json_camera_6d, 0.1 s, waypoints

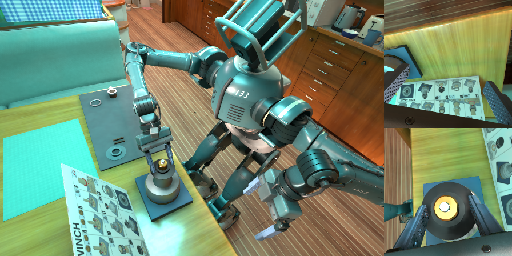R -103 126 723, 24 94 23, -83 32 -46, 60. L 163 220 549, -42 67 61, 6 69 -72, 110. Base. Camera 772, 9 -73 -68
{"right": {"position": [-0.103, 0.126, 0.723], "rotation": [0.506, 0.080, -0.859, -0.829, 0.319, -0.459], "gripper": 0.060}, "left": {"position": [0.163, 0.220, 0.549], "rotation": [0.907, 0.264, 0.330, 0.060, 0.692, -0.719], "gripper": 0.110}, "base": [0.000, 0.000, 0.000]}

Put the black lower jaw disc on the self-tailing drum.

{"right": {"position": [-0.111, 0.102, 0.721], "rotation": [0.507, 0.071, -0.859, -0.828, 0.316, -0.462], "gripper": 0.062}, "left": {"position": [0.163, 0.219, 0.548], "rotation": [0.906, 0.264, 0.330, 0.060, 0.692, -0.719], "gripper": 0.110}, "base": [0.000, 0.000, 0.000]}
